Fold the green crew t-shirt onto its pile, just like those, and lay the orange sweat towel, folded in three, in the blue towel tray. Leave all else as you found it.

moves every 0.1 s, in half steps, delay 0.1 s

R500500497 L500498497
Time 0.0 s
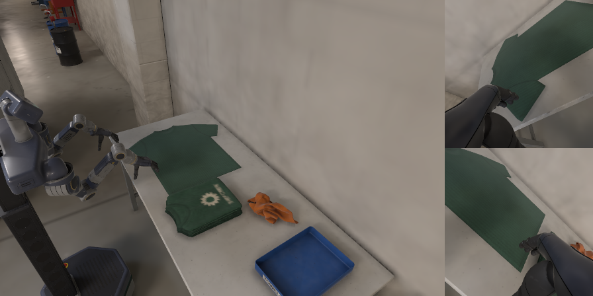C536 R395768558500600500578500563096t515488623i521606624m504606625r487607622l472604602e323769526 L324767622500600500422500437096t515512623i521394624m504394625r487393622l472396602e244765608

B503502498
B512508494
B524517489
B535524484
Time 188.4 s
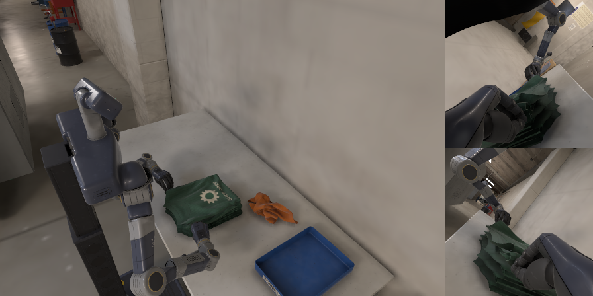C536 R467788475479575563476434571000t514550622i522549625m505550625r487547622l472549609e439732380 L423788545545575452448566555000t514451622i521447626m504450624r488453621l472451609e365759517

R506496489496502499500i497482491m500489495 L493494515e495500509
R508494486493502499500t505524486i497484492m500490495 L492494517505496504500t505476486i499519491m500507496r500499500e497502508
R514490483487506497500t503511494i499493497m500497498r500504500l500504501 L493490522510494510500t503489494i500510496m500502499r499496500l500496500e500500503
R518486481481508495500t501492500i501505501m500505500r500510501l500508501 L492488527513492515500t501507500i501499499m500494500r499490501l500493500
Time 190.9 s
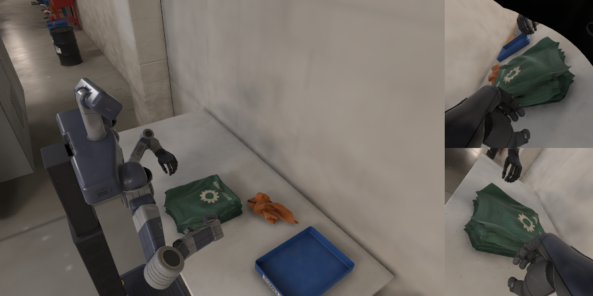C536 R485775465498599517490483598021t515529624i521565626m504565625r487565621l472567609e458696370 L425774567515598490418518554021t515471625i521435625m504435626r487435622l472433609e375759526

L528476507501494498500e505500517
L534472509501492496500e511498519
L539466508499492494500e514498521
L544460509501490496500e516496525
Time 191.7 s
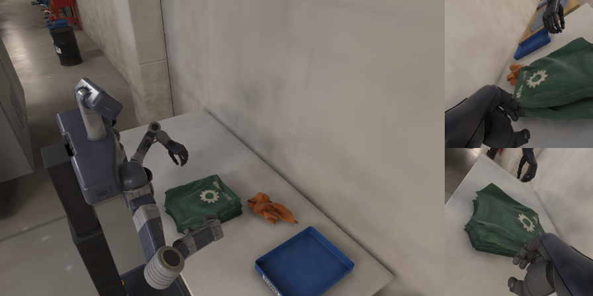C536 R485775465498599517490483598021t515529624i521565626m504565625r487565621l472567609e458696370 L444758571521598493412522543021t515471625i521435625m504435626r487435622l472433609e381758537

L548440504499486494500e510488546
L546440503501486496500e507486549
L544440499501486496500e506484553
L541442494498486496500e501480557
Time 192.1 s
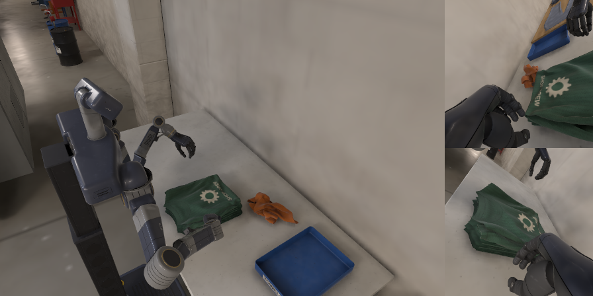C536 R485775465498599517490483598021t515529624i521565626m504565625r487565621l472567609e458696370 L455745572524597496409524534021t515471625i521435625m504435626r487435622l472433609e383755548

L536448493497486498500e496478558
L531456489498486499500e492474559
L525466487499486502500e486472560
L520474485496484505500e480468561
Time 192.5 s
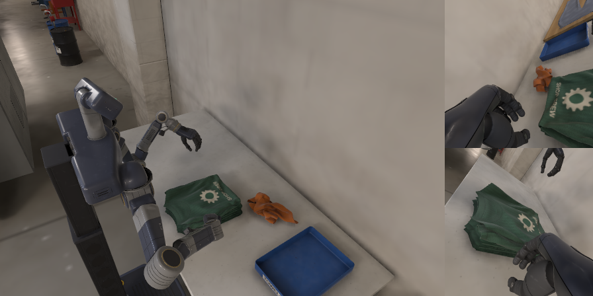C536 R485775465498599517490483598021t515529624i521565626m504565625r487565621l472567609e458696370 L463735570525597497406525524021t515471625i521435625m504435626r487435622l472433609e381749562

L514486483493484505500e474466559
L505496484498490503500e467464555
L497500488507500501500e458462554
L486504489516508500500e451460550
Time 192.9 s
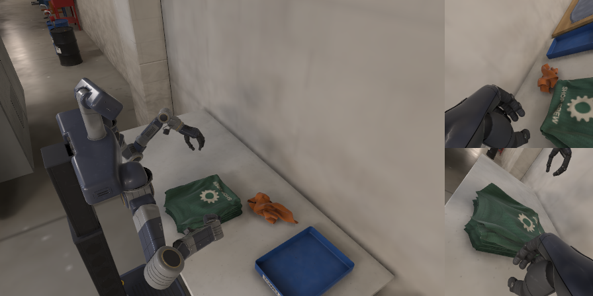C536 R485775465498599517490483598021t515529624i521565626m504565625r487565621l472567609e458696370 L466732566522598499404522516021t515471625i521435625m504435626r487435622l472433609e374741574

L476514489518514499500e443460544
L469526488517516501500e435458538
L461534488513516505500e434456532
L456540488509514507500e435456525
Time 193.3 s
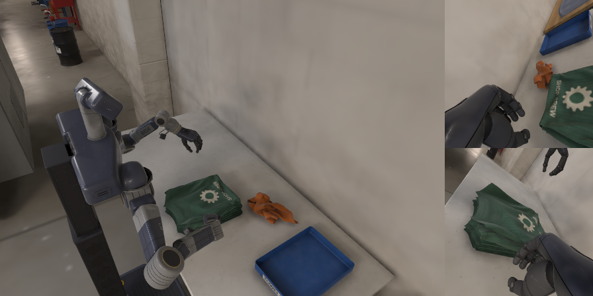C536 R485775465498599517490483598021t515529624i521565626m504565625r487565621l472567609e458696370 L461737564521597509406518527021t515471625i521435625m504435626r487435622l472433609e360731583

L451546487504510508500e435458518
L447548487500508510500e437460512
L444546487499508512500e441460507
L443546486497506513500e446460504
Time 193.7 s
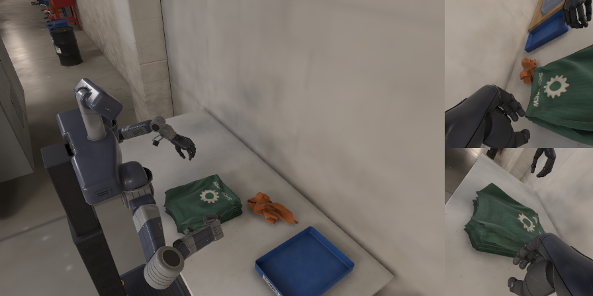C536 R485775465498599517490483598021t515529624i521565626m504565625r487565621l472567609e458696370 L449748561514599510407510536021t515471625i521435625m504435626r487435622l472433609e346723586

L444544484496504512500e450464499
L448538485494502511500e454468497
L451534485493500509500e460470496
L454530487493500509500e465472496
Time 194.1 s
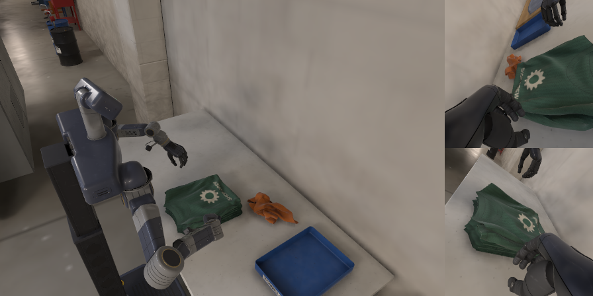C536 R485775465498599517490483598021t515529624i521565626m504565625r487565621l472567609e458696370 L438756558507600506407504537021t515471625i521435625m504435626r487435622l472433609e336715585

L460524486493500509500e471478495
L466518488492498507500e478482493
L475514490495498503500e481486495
L482508494498500503500e488490499
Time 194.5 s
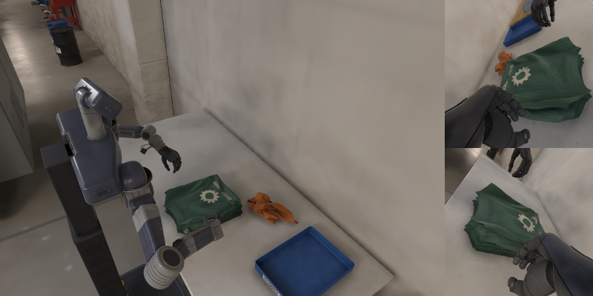C536 R485775465498599517490483598021t515529624i521565626m504565625r487565621l472567609e458696370 L430762555501600501407501536021t515471625i521435625m504435626r487435622l472433609e330711583

L488504496e496494499
hold
hold
hold
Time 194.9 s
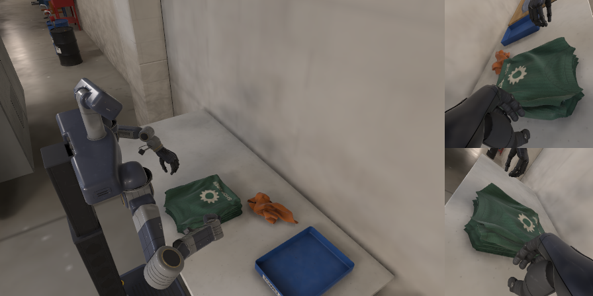C536 R485775465498599517490483598021t515529624i521565626m504565625r487565621l472567609e458696370 L428762555500600500407500536021t515471625i521435625m504435626r487435622l472433609e329710583

R492494507t500503499i500498499r500499500 L503500490t500499500i500501500m500501500r500501500l500501500
R484490518497502500500t501508499i500495499m500499500r500498500l500498500 L509500479t500497500i500503500m500503500r500502500l500503500
R476486527493506499500t500503500i500498500m499500500 L512500469t500494498i500502499m500502499
R471486533493508499500t501509498i500495499m500498499r500497500l500496500 L514502463500502500500t500496500i500503500m500504500r500503500l500503500
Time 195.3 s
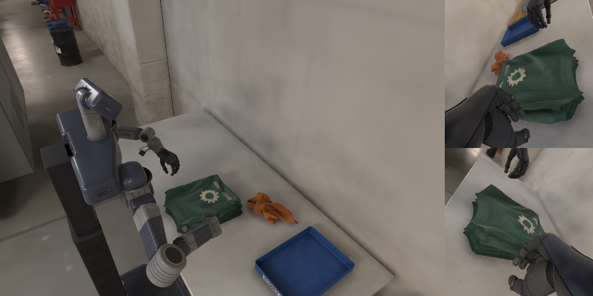C536 R482773468499599514492486599014t516534623i521561625m504564625r487563621l472565609e463691371 L430762551500600500407500536016t515469624i521437625m504437625r487437622l472435609e332712584

R468486538493508499500t499498500i500501500m500498500e571426548 L515506461t500495499i500502500m500502500
R468488538493508499500t500508498i500496499m500497500e585406569 L515506461500502500500t501488497i500506499m500503499
R479490524t499497502i500500501m500499501e550448549 L510504475t500499500i500501500m500501500
Rt500502500i500498500m500499500e500508500 Lt500504501
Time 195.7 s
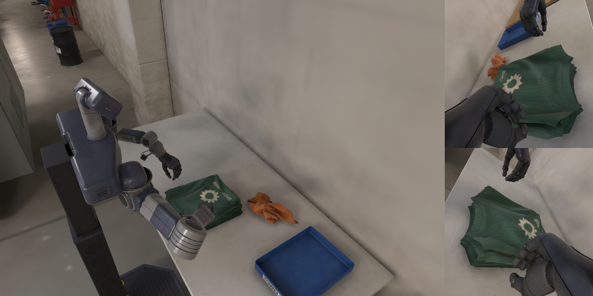C536 R476771475499600509497491600008t515538623i521559625m504562625r487561621l472563609e477676383 L434764544500600500407500538004t516460622i521442625m504440625r487439622l472437609e339717586

R494498498t501511496i500493498m500496499e474544472
Rt500497501i500501500m500498500e467558467
Ri500503501e462566470
Re460568474
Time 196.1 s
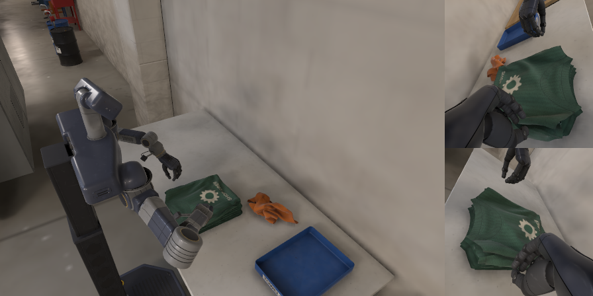C536 R476771475499599510497490599007t515537624i521559625m504560625r487561621l472563609e470687376 L433764543500600500407500538011t515466624i521440625m504440625r487439622l472437609e339717586

Rt500499501i500501501m500499501r500499500l500499500e458570480 Lt500499500i500501500m500502500r500502500l500502500
R490498513497502500500t500503499i500499500m500499500r500497500l500498500e478558496 L503504490500502500500t500497500m500501500
R473496527493506499500t500502500i500499500r500498500e510540516 L508508471t500500501m500501500
R466494537490508500500t500503499i500498499m500499499r500497500l500497500 L511512463500504500500t500498500i500501500m500501500r500503500l501503500
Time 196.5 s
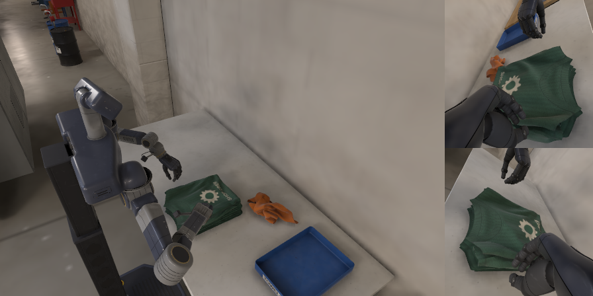C536 R473770478499600507499493600008t515536624i521559625m504559625r487559621l472561609e466699375 L434765540500600500408500539009t515465624i521441625m504441625r487441622l472439609e341719586

R468494538491510498500t501510497i500495498m500497499r500495500l500495500 L512514466t501488496i500506498m500504498r500506500l501506500
R466498537493510499500t500504500i500496500m500496500 L510514467500502500500t500494500i500504500m500505500
R466498537493508499500r500495500l501495500 L506516467m500505500r500506500l500505500
R466504537496506499500t499499502i500498501m500496501r500496500l501496500 L505520468501502498500t499501502i500502501l500504500
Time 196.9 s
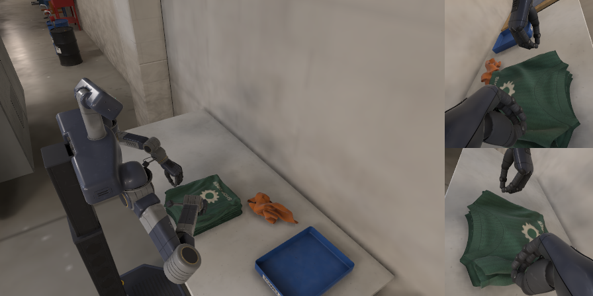C536 R466770487500600501507499600000t515541624i521555625m504555625r487553622l472555609e471710382 L437769532500600500409500540000t515459624i521445625m504447625r487448622l473445609e348724585

R463514537t500502500i500496500m500496500 L505524468t500498500i500504500m500504500
R463526534i500496500m500498500 L502530471i500505500
R468534528t501514495i500493497m500497498 L500536474t501490496i500504498m500502499
R479534517t503525489i499487494m500494497 L497538485t502477490i499511495m501505497
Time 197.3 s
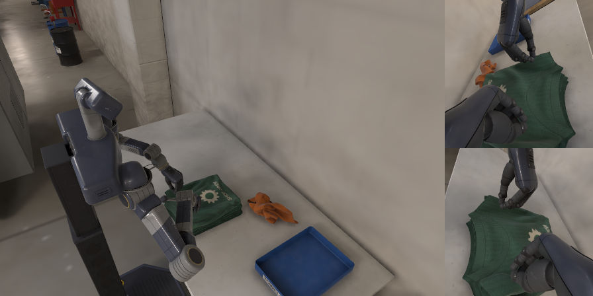C536 R459775494500600500507500600000t515543624i521552625m504552625r487551622l473553609e471723390 L438775527500600500409500541000t515458624i521448626m504449625r487449622l473447609e350730582

R490534503t503524489 L495534496t502478491
R497530495t502513495i499492497m500497499 L492530504t501489496i499506498m500502499
R499526492500500500500t501503499i499496499m501500500 L489526507t501499500i499502499m500500501
R500516490t501499500i500498499 L490516510i500502499
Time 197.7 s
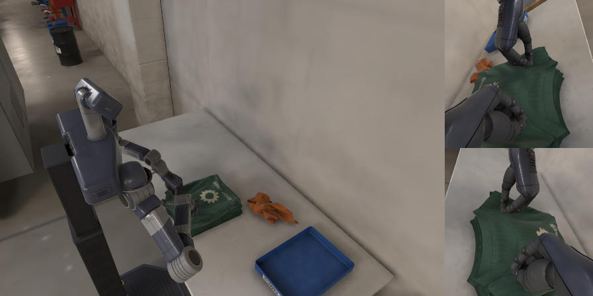C536 R458782493500600500507500600000t514545623i521554626m504552625r487551622l473553609e469725390 L436783528500600500409500541000t515455624i521446626m504449625r487449622l473447609e347730581

R504508488i500498499 L491506511t500499499i500502499
R507504485t501509496i500494498m500498499r500496500l500497500 L488502516t500498499m500501499
R508502481t503522490i499487495m500494498 L485502519
R510502477t505531483i498482492m500492496l500497500 L483502522t500496499i499503499r500502500l500501500
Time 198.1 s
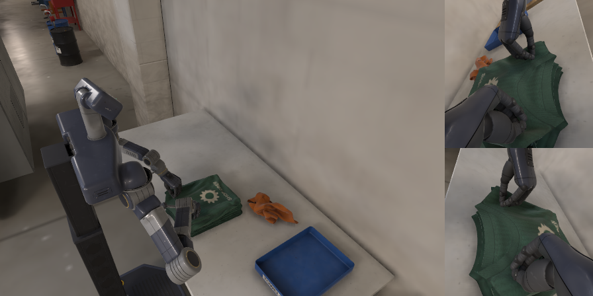C536 R460783490500600500507500600000t514548622i523553625m504551625r487548622l473550609e468722387 L434783531500600500409500541000t515456624i522446625m504449625r487449622l473447609e344727582

R511500476i497482491 L483502525t502483493i499510496m500504498r500504500l500504500
R511500476 L483502525t504471486i498517493m501508496
R511500476t507526485i501480491 L483502525t505469482i498519491m501509495l500502500
R513502477i499481491 L483500525t505471483
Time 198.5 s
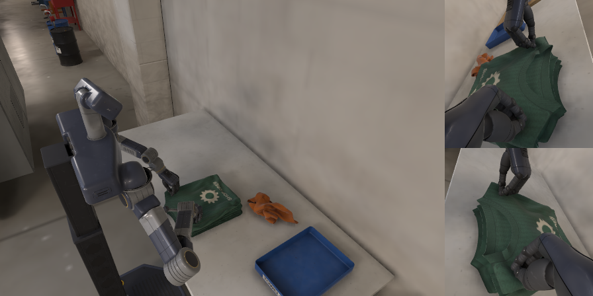C536 R463784485500600500507500600000t513550621i520553625m503551625r487547622l473549609e468716383 L431784537500600500409500541000t514450622i521445626m504450625r487453622l472451609e340721584

R513502477 L486498525
R513500477m502492495 L486500525t505474484i497519491
R514498478 L487500523t505474485
R513494480 L487494523
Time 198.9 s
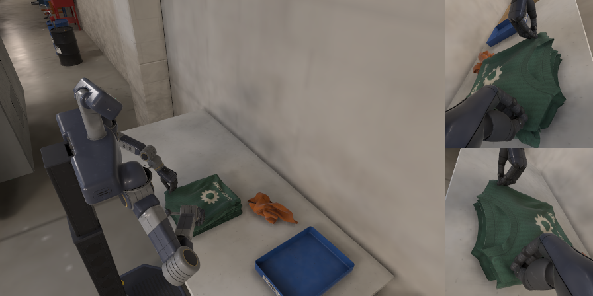C536 R466784481500600500507500600000t514550621i521553625m504552625r487547622l473549609e468710380 L428784542500600500409500541000t515449621i524447625m504450625r487453622l472451609e337714586

R513490480 L486488522i496517492
R513484480 L490482520
R512478481t505524486m500491496 L490480520t505476486m501508496
R512478481t504520490i498484493m500493497 L492480519t505481490i501517493m501507497
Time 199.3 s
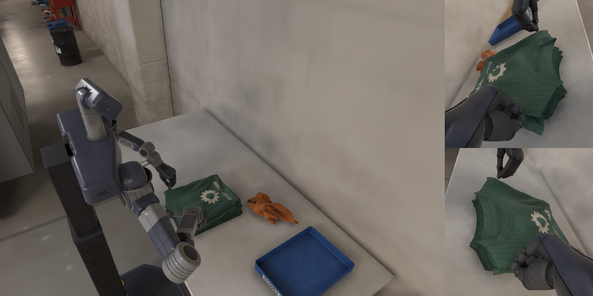C536 R469780476500600500507500600000t514550621i521553625m504552625r487547622l473549609e470701378 L426780547500600500409500541000t513449621i518444626m504450625r487453622l472451609e335706588

R514480483500502500500t505523487i498482492m500491496 L492480519500498500500t506476486i502521491m501508496
R515480484500504500500t505519490i499485493m501493496r500501500l500501500 L494480518500496500500t505481489i501518492m501506496r500499500l500499500
R515480484500504500500t503506497i500491497m500497499r500504500l500504500 L492480519500496500500t502495497i500510497m500502499r500496500l500497500
R515480484500504500500t501489502i500502500m500504500r500507500l499507500 L494480521500496500500t501512502i501500500m500495501r500489501l500493500
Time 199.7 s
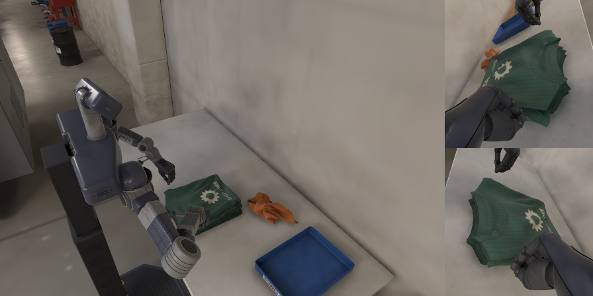C536 R473776473500600500510500600000t513549622i521554626m504552625r487550621l473552609e470692376 L424776552500600500408500538000t514450621i520444626m504449625r487451622l472449609e333699589

R517480485500504500500t501489502m499503500 L495480519500496500500t500513502i502500500m499496501r500494500
R517480488500504500500t501486502i501505501m500506501r500507500l500506500 L495480519500496500500t500516502i501496500m499492501r500493500l500494500
R519480489t500492501i501503501m500503501r500504500 L497480520500496500500t500509501i501498500m500496500r500498499l500496500
R519480489500504500500t500495500i500504500m500504500r500504500l501504500 L498480519500496500500t500506501i500497500m500496500r500496500l500495500
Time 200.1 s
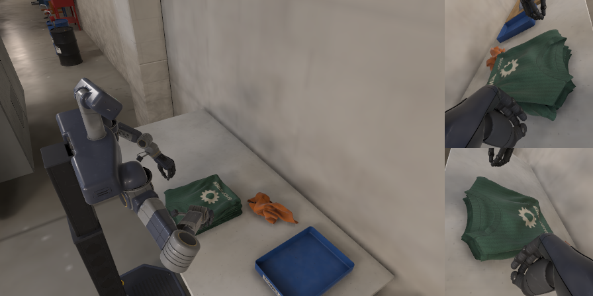C536 R477772471500600500512500599006t514536624i522558627m503557626r487557621l472558609e471683376 L424772556500600500407500536006t514464623i522442626m503443625r487443622l472442609e331694589

R520480490t500498500l500503500 L498480519i500498500l500496500
R517480491500504500500m500502500r500502500l500503500 L499480517500498500500m500498500
R516482492t501499501r500502500 L500482516500496500500t501501500r500499500
R513484493500502500500m501500500 L499484512
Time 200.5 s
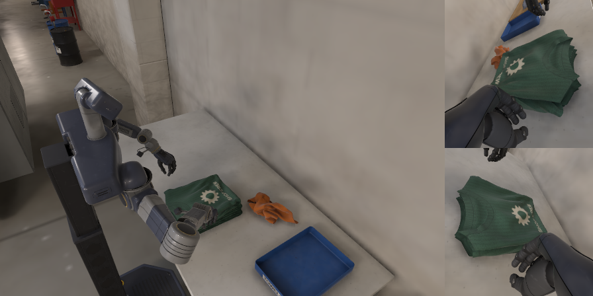C536 R481768469500600500515500599010t514534624i521560626m503559626r487559621l472562609e471676377 L424768560500600500406500534011t514466624i522440626m503441625r487441622l472438609e330690589

R511488496e502480504 L498488509500498500500t501500500i499501499m501500500
R505492497500502500500 L501492506
Lt500499501
hold
